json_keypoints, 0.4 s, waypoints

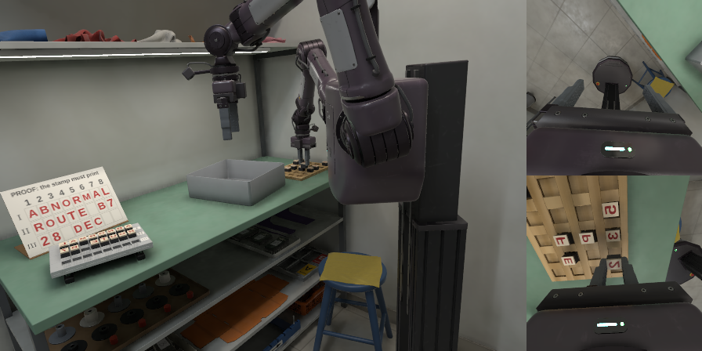R 182 -717 67, 0 -1 -100, -78 63 0, 25. L 375 7 344, 0 0 -100, 0 -100 0, 110. Base. Camera 222 863 469, 9 -96 -27, -99 -7 -8
{"right": {"points": [182.4, -716.6, 186.5, 200.1, -731.7, 66.6, 164.9, -703.0, 66.4]}, "left": {"points": [375.0, 6.5, 463.5, 374.7, -58.3, 343.4, 374.7, 71.7, 343.7]}, "base": [0.0, 0.0, 0.000]}

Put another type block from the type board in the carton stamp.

{"right": {"points": [200.2, -699.2, 252.4, 214.3, -713.1, 132.5, 186.3, -685.2, 132.4]}, "left": {"points": [374.9, 6.7, 463.5, 374.8, -58.0, 343.4, 374.8, 72.0, 343.7]}}
